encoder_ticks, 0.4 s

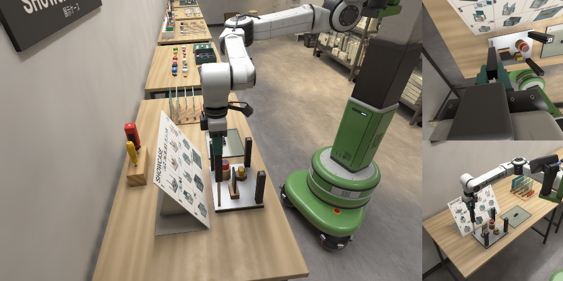R joints 23 84 -94 89 85 -86 86, 910 144 303, -1 -1 -100, -35 -94 1, 24. Torso joints 596. Base. Camera 1166 664 768, -33 -73 -60, -90 44 -4
2315,3007,975,3059,3010,1069,3030,24,596,0,0,2048

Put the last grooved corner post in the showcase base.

2309,2975,939,3035,2986,1112,3019,0,594,0,0,2048
